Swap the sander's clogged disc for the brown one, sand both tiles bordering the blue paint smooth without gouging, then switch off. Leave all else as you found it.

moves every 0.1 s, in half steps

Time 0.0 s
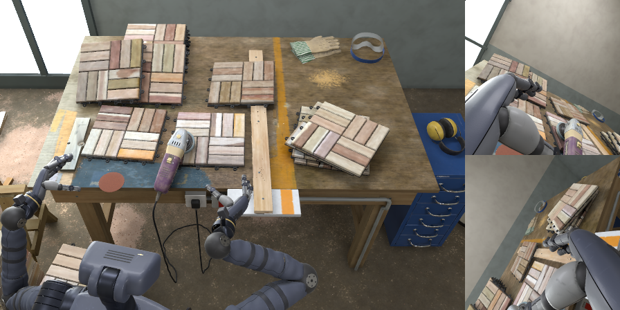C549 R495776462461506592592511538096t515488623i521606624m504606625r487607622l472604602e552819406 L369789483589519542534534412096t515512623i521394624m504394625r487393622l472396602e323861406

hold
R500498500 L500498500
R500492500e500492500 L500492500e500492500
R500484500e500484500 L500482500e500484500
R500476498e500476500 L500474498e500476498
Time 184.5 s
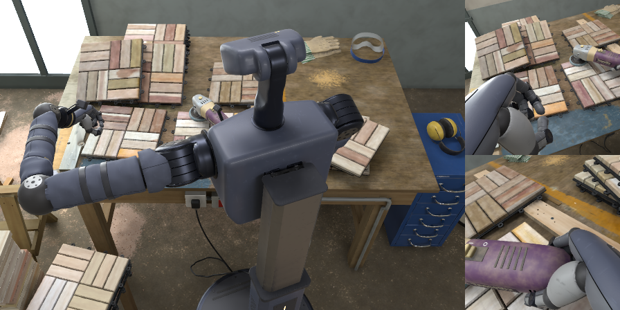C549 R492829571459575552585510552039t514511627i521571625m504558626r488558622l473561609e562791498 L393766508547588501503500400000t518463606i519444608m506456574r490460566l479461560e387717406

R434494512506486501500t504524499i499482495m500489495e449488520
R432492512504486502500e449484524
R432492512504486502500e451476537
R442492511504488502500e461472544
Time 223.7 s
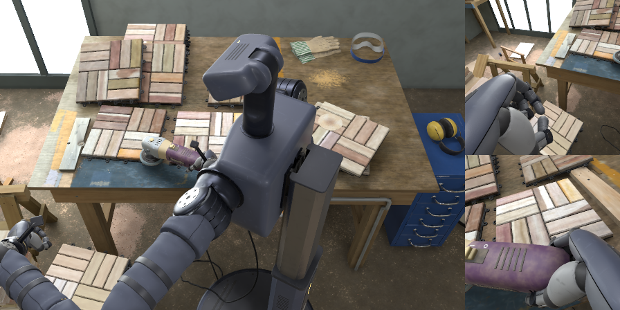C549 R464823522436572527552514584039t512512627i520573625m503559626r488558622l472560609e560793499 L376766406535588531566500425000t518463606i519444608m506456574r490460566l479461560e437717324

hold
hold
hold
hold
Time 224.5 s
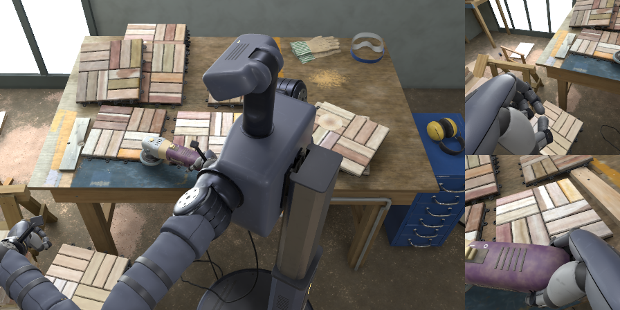C549 R464823522436572527552514584039t512512627i520573625m503559626r488558622l472560609e560793499 L376766406535588531566500425000t518463606i519444608m506456574r490460566l479461560e437717324

Rt505523499
hold
hold
hold
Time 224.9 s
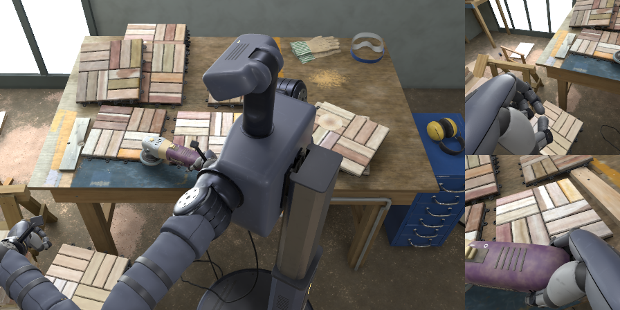C549 R464823522436572527552514584039t513512627i520573625m503559626r488558622l472560609e560793499 L376766406535588531566500425000t518463606i519444608m506456574r490460566l479461560e437717324

hold
hold
hold
hold
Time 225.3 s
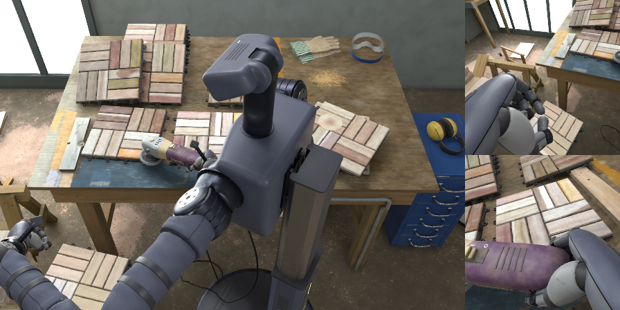C549 R464823522436572527552514584039t513512627i520573625m503559626r488558622l472560609e560793499 L376766406535588531566500425000t518463606i519444608m506456574r490460566l479461560e437717324

R500512498501502506500
R492528501500504502500
R465522510502500500500
R435500519504496502500t503522499e432510512
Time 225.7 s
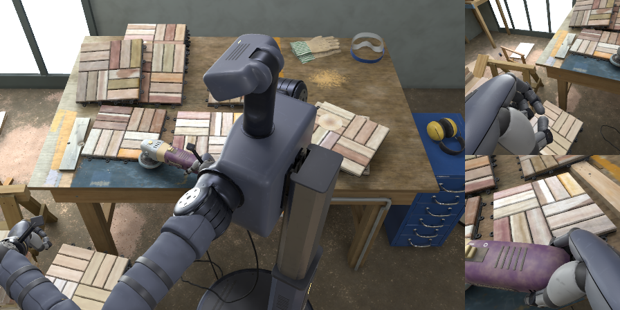C549 R460828523438574526552514584039t513511627i520572625m503558626r488558622l472560609e555794498 L376766406535588531566500425000t518463606i519444608m506456574r490460566l479461560e437717324

R425496523502494502500
R425494525502494504500
R424496527504494504500
R425496525504494504500
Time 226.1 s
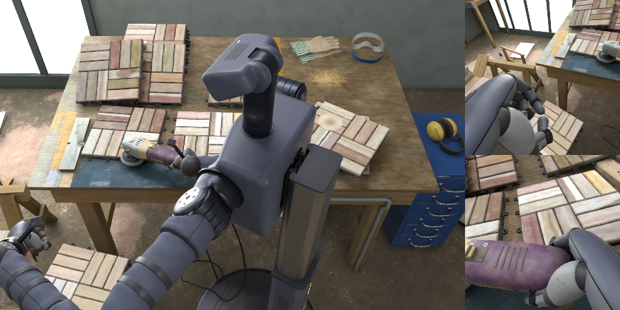C549 R442828528437574523548514587039t513511627i520572625m503558626r488558622l472560609e540796502 L376766406535588531566500425000t518463606i519444608m506456574r490460566l479461560e437717324

R425494523502494504500e421496517
R425492525502496502500
R425492525502494502500
R425492525502494502500
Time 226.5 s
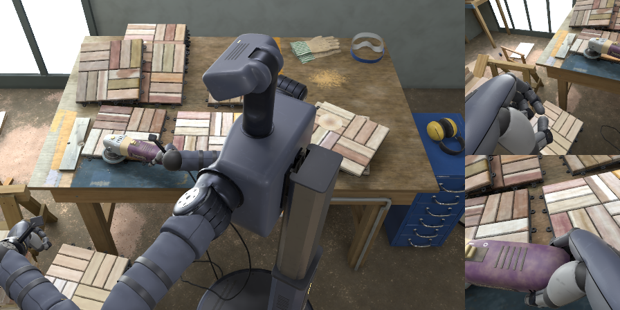C549 R425829534435574520543514589039t513511627i520572625m503558626r488558622l472560609e525795505 L376766406535588531566500425000t518463606i519444608m506456574r490460566l479461560e437717324

R425492523502496504500
R425492525504496504500e420478517
R423492525504494502500
R423492525502494502500
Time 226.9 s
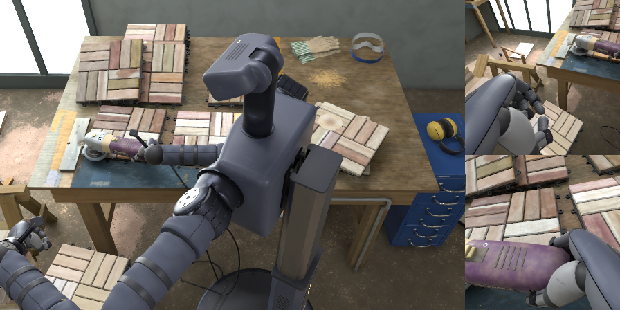C549 R407829539434574517538513591039t513511627i520572625m503558626r488558622l472560609e509790508 L376766406535588531567500425000t518463606i519444608m506456574r490460566l479461560e437717324

R425492525502496502500
R435492521502496504500
R493492507502500504500
R555492492502504502500
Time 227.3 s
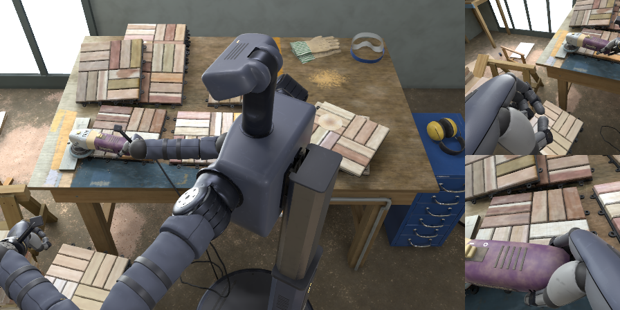C549 R395829543434574515536514592039t513511627i520572625m503558626r488558622l472560609e498785509 L376766406535588531567500425000t518463606i519444608m506456574r490460566l479461560e437717324

R588492488502508504500e568534504
R590492486501508506500e570530504
R588494490502508504500e569528496
R584494490502508504500e567522496
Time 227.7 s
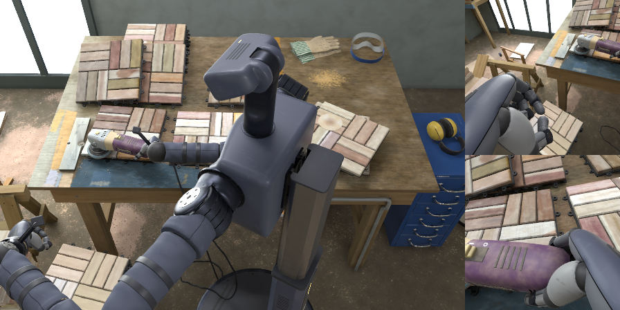C549 R414828541435574517540514590039t513511627i520572625m503558626r488558622l472560609e515792509 L376766406535588531566500425000t518463606i519444608m506456574r490460566l479461560e437717324

R584492488504508504500e565512514
R584492488504508504500e564506520
R586494488502508504500e564508507
R586494488502508504500e566510486
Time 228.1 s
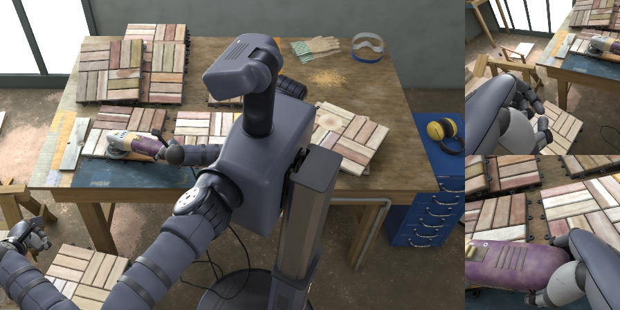C549 R431828539436574521545514588039t513511627i520572625m503558626r488558622l472560609e530794512 L376766406535588531566500425000t518463606i519444608m506456574r490460566l479461560e437717324

R586494488504508504500e567506478
R584494488504508504500
R584492490504508504500
R584494490504508504500
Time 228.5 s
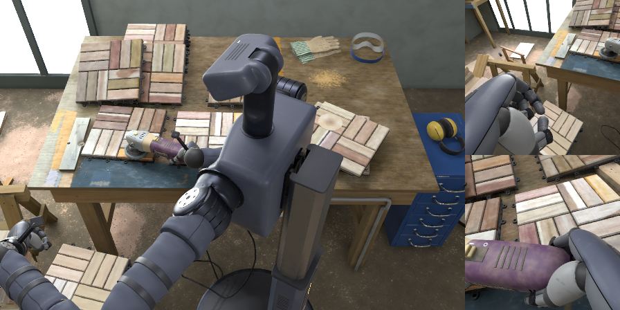C549 R449828536437574523549515586039t513511627i520572625m503558626r488558622l472560609e547794508 L376766406535588531566500425000t518463606i519444608m506456574r490460566l479461560e437717324

R586494490504508502500e563488493
R574492490504508502500e553486498
R515494506504504504500
R453496521504498504500
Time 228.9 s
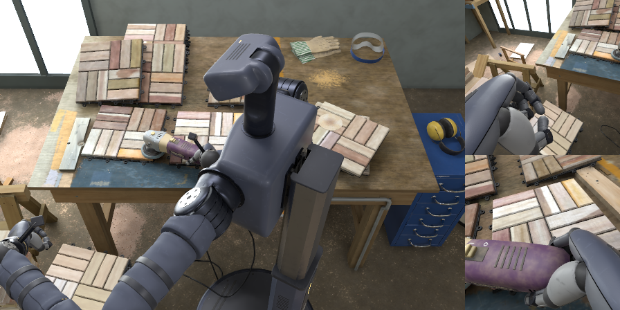C549 R462828535438574526552515584039t513511627i520572625m503558626r488558622l472560609e557792508 L377765406535588531566500425000t518463606i519444608m506456574r490460566l479461560e437717324

R420494527504494502500t504523499
R418492527504494502500
R423492525504494504500e423502519
R427492526502494504500
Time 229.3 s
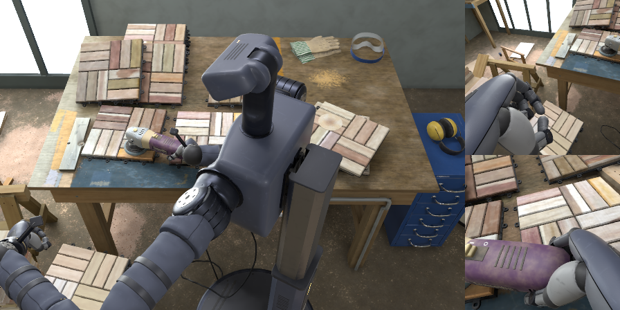C549 R443829541437574524549514586039t514512627i520572625m503558626r488558622l472560609e541794511 L376766406535588531566500425000t518463606i519444608m506456574r490460566l479461560e437717324

R427492526504492504500
R423494525504492504500e423492517
R421492525504494504500e420486527
R423492525504494504500
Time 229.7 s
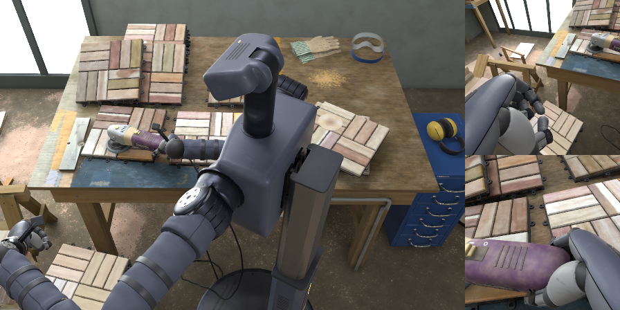C549 R426829547436574520544514589039t514511627i520572625m503558626r488558622l472560609e526792515 L376766406535588531566500425000t518463606i519444608m506456574r490460566l479461560e437717324

R424492527504494504500
R423490525504494504500
R423492525504492504500t502522499
R421492525504492504500e420468515
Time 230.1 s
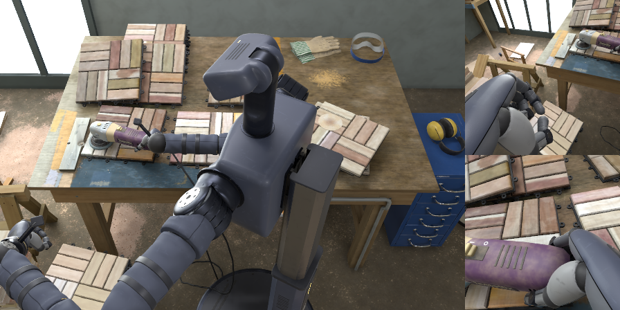C549 R408829553435574517539514591039t514512627i520572625m503558626r488558622l472560609e510788517 L376766406535588531566500425000t518463606i519444608m506456574r490460566l479461560e437717324

R421490525502494504500e416462514
R433490522502494504500e427464506
R493490507504498504500e485496504
R557490493504504504500e548530506
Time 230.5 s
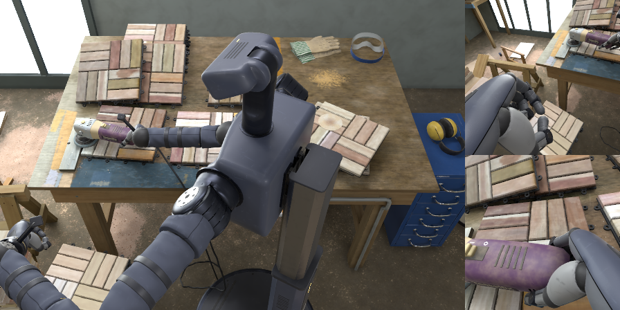C549 R396829557435574515536514592039t514511627i520572625m503558626r488558622l472560609e498782519 L375766406535588531567500425000t518463606i519444608m506456574r490460566l479461560e437716324

R590492486504506504500e574542503
R592492487504506504500e574534501
R586494486504508504500e571528498
R582494485504508504500e569524492
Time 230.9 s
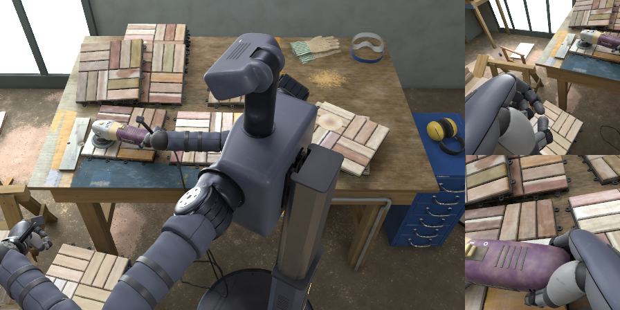C549 R415829554435574518541514590039t514512627i520572625m503558626r488558622l472560609e516789519 L377765406535588531566500425000t518463606i519444608m506456574r490460566l479461560e437717324

R582492485502508504500e568522484
R586492484502508504500e568518484
R590492486504508504500
R588492488504508504500
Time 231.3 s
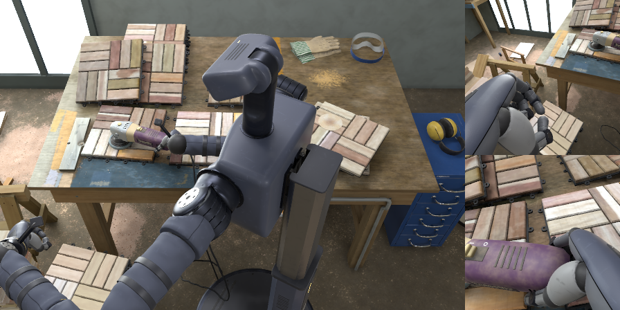C549 R432829551436574520545515588039t514511627i520572625m503558626r488558622l472560609e532793516 L376766406535588531566500425000t518463606i519444608m506456574r490460566l479461560e437717324

R586492488504508504500
R584492488504510504500
R584492488504510502500e563496493
R586492486504508502500e565490496
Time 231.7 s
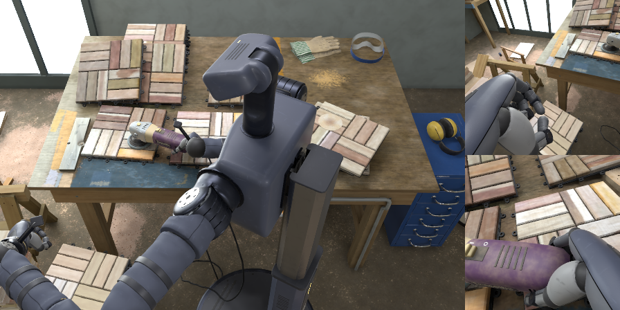C549 R450829548437574524550515586039t514511627i520572625m503558626r488558622l472560609e548793514 L376766406535588531566500425000t518463606i519444608m506456574r490460566l479461560e437717324

R586492486504508504500e568486490
R582490487504508504500e564484489
R553472492507506511500e543486493
R522456499510504515500
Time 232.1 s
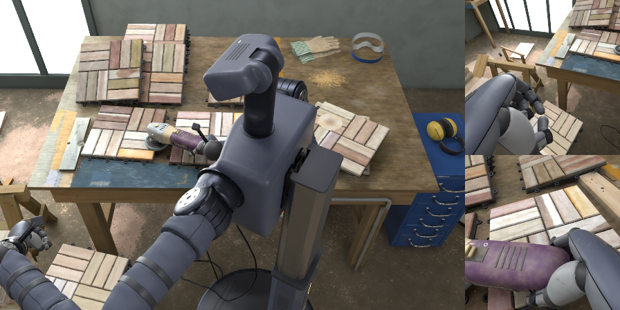C549 R466827546437573527553515584039t512512627i520573625m503559626r488558622l472560609e562790513 L376766406535588531566500425000t518463606i519444608m506456574r490460566l479461560e437717324

R502460500508502515500
hold
R502488498505500507500
R504490498
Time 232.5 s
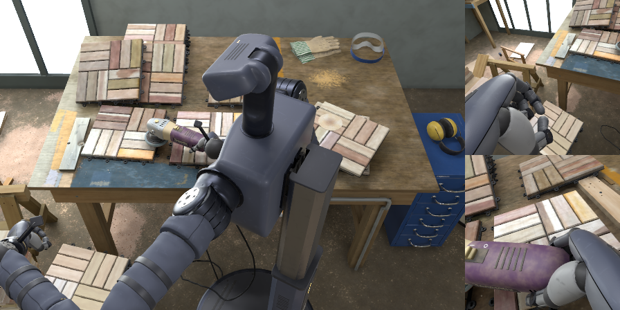C549 R465823546436571528553514584039t512511627i520573625m503559626r488558622l472560609e563790513 L376766406535588531566500425000t518463606i519444608m506456574r490460566l479461560e437717324

hold
hold
hold
hold
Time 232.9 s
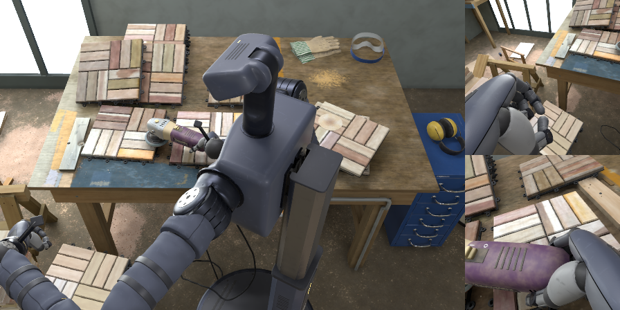C549 R466823546436571529553514584039t512512627i520573625m503559626r488558622l472560609e563790513 L376766406535588531566500425000t518463606i519444608m506456574r490460566l479461560e437717324

hold
hold
hold
hold
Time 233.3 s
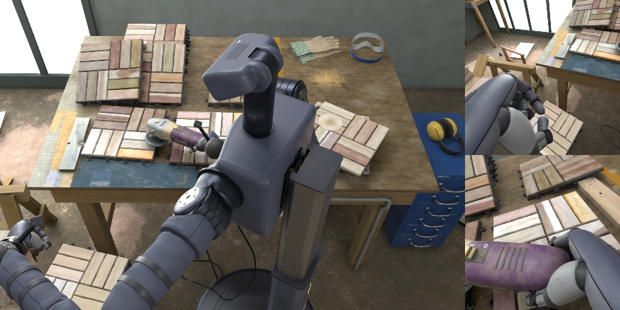C549 R466823546436571529553514584039t512512627i520573625m503559626r488558622l472560609e563790513 L376766406535588531566500425000t518463606i519444608m506456574r490460566l479461560e437717324

Rt505523499
hold
hold
hold
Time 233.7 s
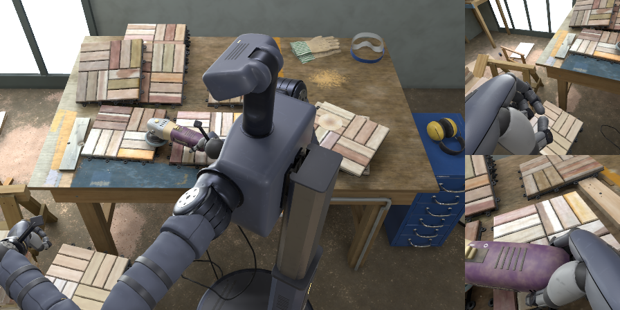C549 R465823546436571529553514584039t512512627i520573625m503559626r488558622l472560609e563790513 L376766406535588531566500425000t518463606i519444608m506456574r490460566l479461560e437717324

hold
hold
hold
hold
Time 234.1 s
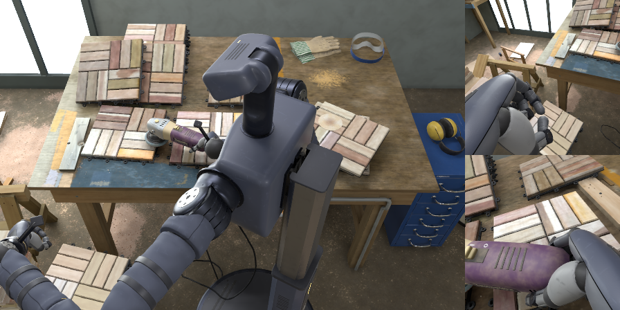C549 R466823546436571529553514584039t512512627i520573625m503559626r488558622l472560609e563790513 L376766406535588531566500425000t518463606i519444608m506456574r490460566l479461560e437717324

hold
Rt506523499
hold
hold
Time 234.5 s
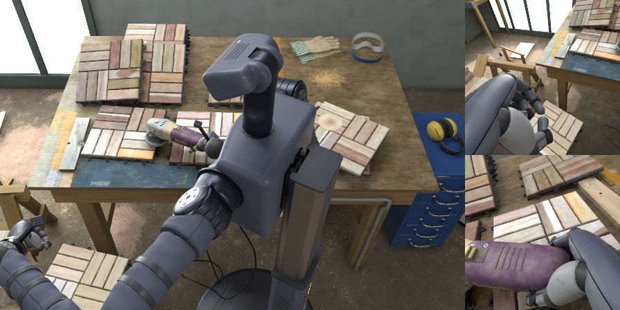C549 R466823546436571529553514584039t513512627i520573625m503559626r488558622l472560609e563790513 L376766406535588531566500425000t518463606i519444608m506456574r490460566l479461560e437717324

hold
hold
hold
hold
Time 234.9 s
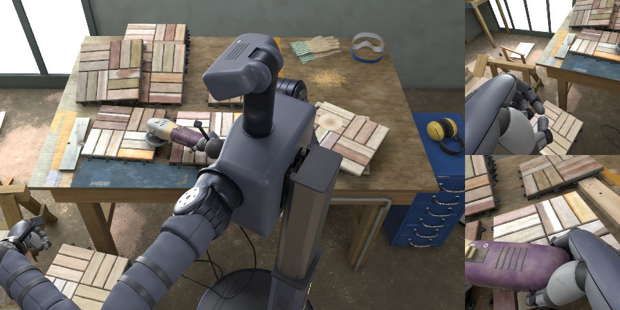C549 R466823546436571529553514584039t513512627i520573625m503559626r488558622l472560609e563790513 L376766406535588531566500425000t518463606i519444608m506456574r490460566l479461560e437717324

hold
hold
hold
hold
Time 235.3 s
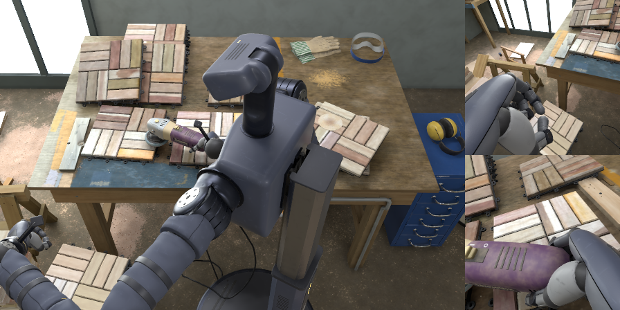C549 R466823546436571529553514584039t513512627i520573625m503559626r488558622l472560609e563790513 L376766406535588531566500425000t518463606i519444608m506456574r490460566l479461560e437717324

hold
hold
hold
hold
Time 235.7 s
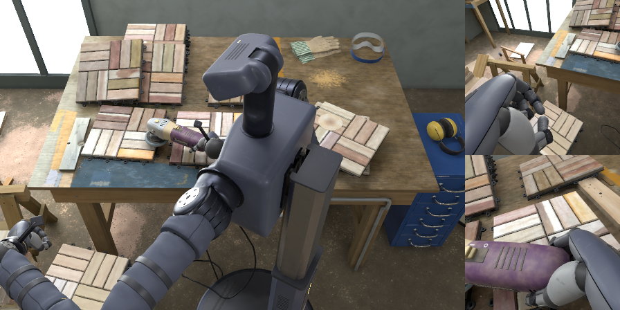C549 R466823546436571529553514584039t513512627i520573625m503559626r488558622l472560609e563790513 L376766406535588531566500425000t518463606i519444608m506456574r490460566l479461560e437717324

hold
Rt507523499
hold
hold
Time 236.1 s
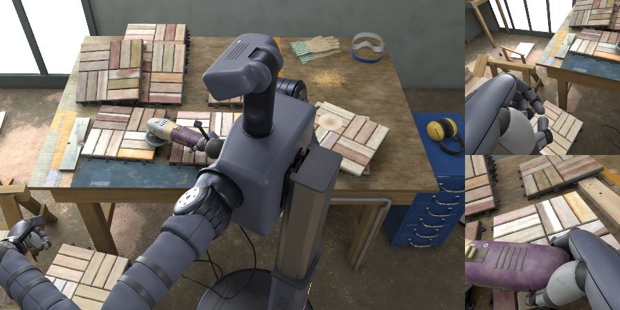C549 R466823546436571529553514584039t513512627i520573625m503559626r488558622l472560609e563790513 L376766406535588531566500425000t518463606i519444608m506456574r490460566l479461560e437717324

hold
hold
hold
hold
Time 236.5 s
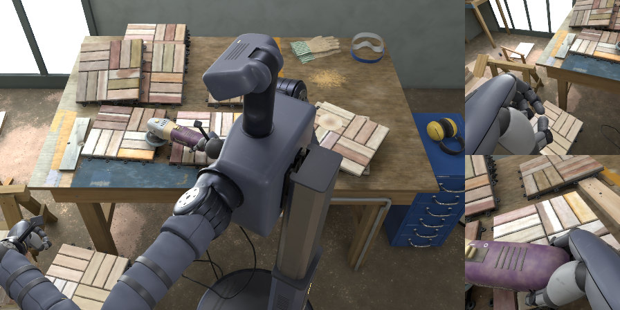C549 R466823546436571529553514584039t513512627i520573625m503559626r488558622l472560609e563790513 L376766406535588531566500425000t518463606i519444608m506456574r490460566l479461560e437717324

R500512498502500504500
R494530499500500502500
R467522506500498500500
R436498517502494504500t503523498e436510515
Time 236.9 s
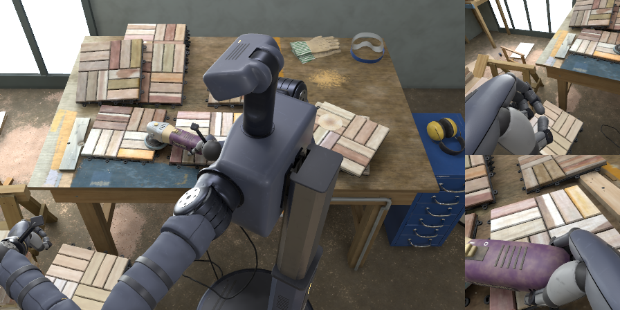C549 R462828547438574527553514584039t514512627i520573625m503558626r488558622l472560609e558791512 L376766406535588531566500425000t518463606i519444608m506456574r490460566l479461560e437717324

R423494523504492504500e425508523
R423496525504494502500e425506519
R425494525504494504500
R425494523504492504500
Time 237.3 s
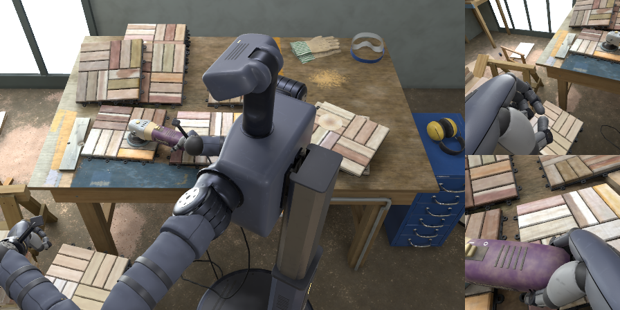C549 R444829552437574524549514586038t514512627i520572625m503558626r488558622l472560609e542793517 L376766406535588531566500425000t518463606i519444608m506456574r490460566l479461560e437717324

R425492521502492504500
R423492521502494504500
R421492523504494504500e420488515
R421492525504494502500
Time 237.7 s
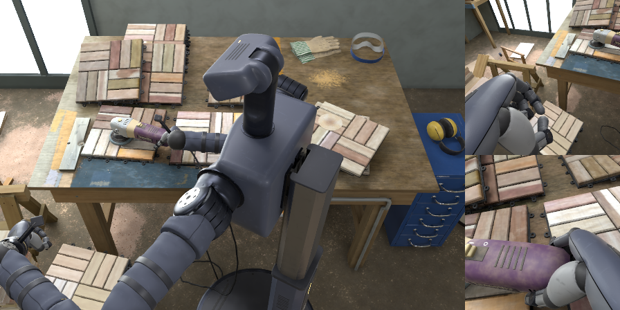C549 R427829557436574520544514589038t514512627i520572625m503558626r488558622l472560609e527791519 L376766406535588531566500425000t518463606i519444608m506456574r490460566l479461560e437717324

R423492525504492504500
R423492523504492504500
R423492523504494504500
R421492523504494504500
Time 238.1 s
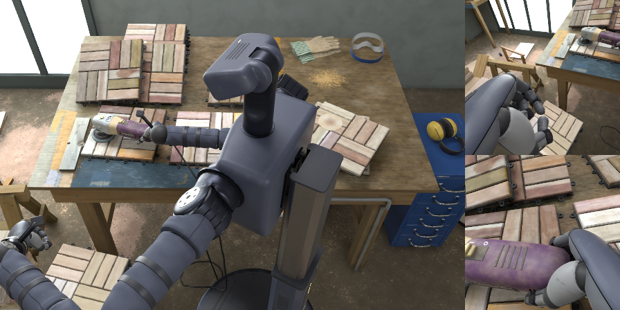C549 R409829563435574517539514591038t514512627i520572625m503558626r488558622l472560609e510787520 L376766406535588531566500425000t518463606i519444608m506456574r490460566l479461560e437717324

R421492523504492502500e414460514
R431490520e424460513
R491490507e485494508
R557492495502502504500e552530506
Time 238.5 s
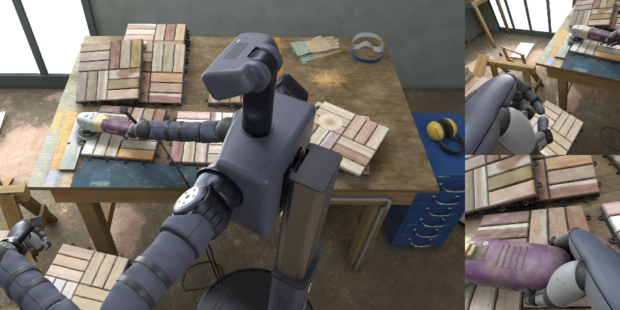C549 R396829567435574515536514592038t514512627i520572625m503558626r488558622l472560609e498780522 L375766406535588531567500425000t518463606i519444608m506456574r490460566l479461560e437717324

R590492488501506506500e580542505
R590492486503506506500e578538503
R586490486504506504500e575532499
R582490487504506504500e573524498
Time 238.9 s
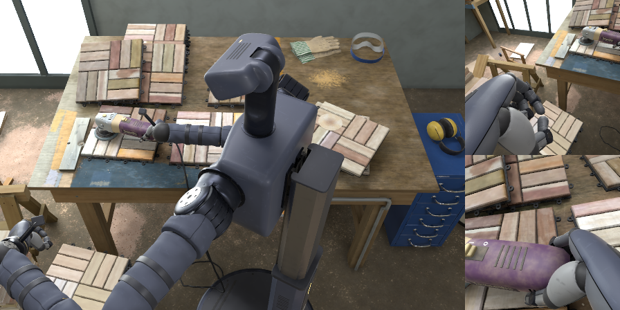C549 R416829564435574518541514590038t514512627i520572625m503558626r488558622l472560609e516788522 L377765406535588531566500425000t518463606i519444608m506456574r490460566l479461560e437717324

R582492487504506504500
R586492488504508504500
R588492488504508504500
R586492490504508504500
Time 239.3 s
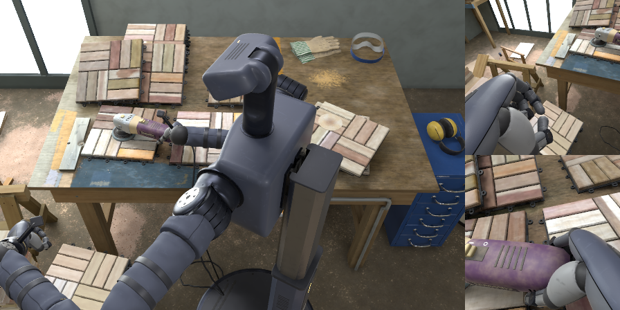C549 R433829562436574521545514588038t514512627i520572625m503558626r488558622l472560609e533791521 L376766406535588531566500425000t518463606i519444608m506456574r490460566l479461560e437717324

R584492490504508504500e566500500
R584492488504508504500
R584492488504508504500
R586492490504508504500
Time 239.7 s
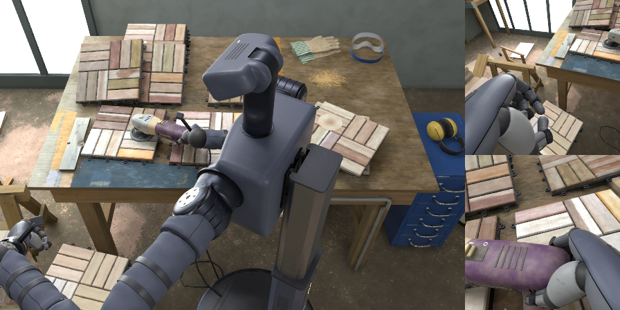C549 R451829559437574524549515586038t514512627i520572625m503558626r488558622l472560609e549791520 L376766406535588531566500425000t518463606i519444608m506456574r490460566l479461560e437717324

R584492490504508504500e565486494
R573492492504508504500
R515492506504502504500
R454492519505498505500
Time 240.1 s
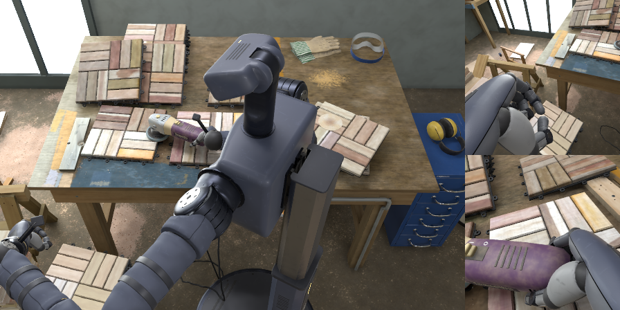C549 R464829559438574526553515584038t514512627i520572625m503558626r488558622l472560609e560788519 L377765406535588531566500425000t518463606i519444608m506456574r490460566l479461560e437717324

R421492523504494502500
R419492525504492502500e421506521
R421492523504492504500e423502523
R425492523504494504500e423500517
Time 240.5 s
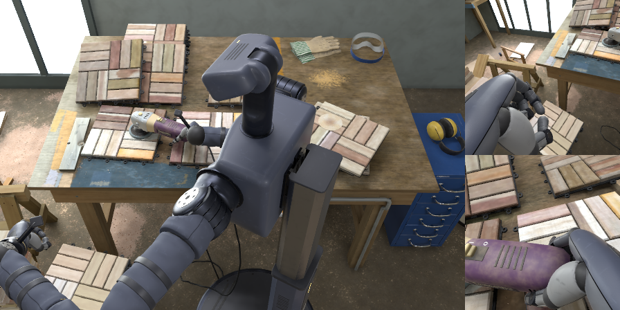C549 R445829564437574523548515586038t514512627i520572625m503558626r488558622l472560609e543790523 L376766406535588531566500425000t518463606i519444608m506456574r490460566l479461560e437717324

R425492523504494504500
R423492523504492504500
R421494521504492502500
R419488521504492504500
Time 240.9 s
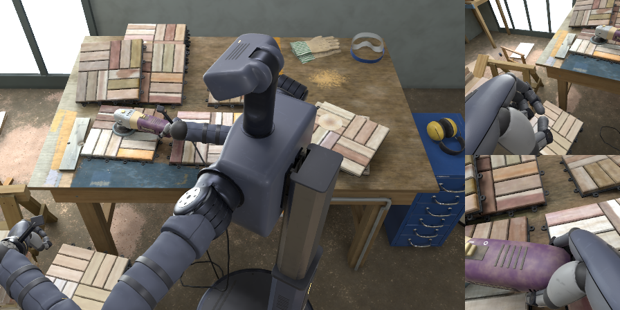C549 R428829569436574520544514589037t513513627i520572625m503557626r488558622l472560609e527789524 L376766406535588531566500425000t518463606i519444608m506456574r490460566l479461560e437717324

R423490521503492506500
R423490521503492506500e420474515
R423490523504494504500e418468517
R421490523503492506500e416466508
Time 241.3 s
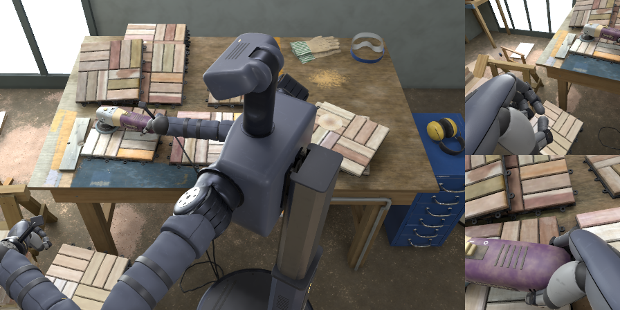C549 R410829575436575517540513591037t513513627i520572625m503557626r488558622l472560609e509783527 L376765406535588531566500425000t518463606i519444608m506456574r490460566l479461560e437717324

R421490523501492506500e415462504
R431490518502492504500e423462503
R490490503504496504500e487498505
R554488488503502506500t505521499e557536509
